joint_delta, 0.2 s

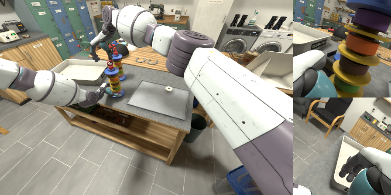R joints 116 -4 -81 40 102 -64 -32, 896 249 280, 1 -2 -100, 30 95 -1, 77, tips 20 9 153, 34 107 155, 9 106 154. L joints -52 143 28 94 148 35 30, 859 207 35, 39 -67 -63, -90 -41 -12, 86, tips 30 -6 153, 30 -110 155, 10 -114 153. Torso joints 459. Base. Head -2 45. Camera 204 -3 600, 71 -3 -70, -4 -100 0

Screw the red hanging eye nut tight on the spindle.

R498509500514498500506504t502496499i500500500m500500500 L487505503488499488507499t491500500i500500500m496504501 T499 B500500500
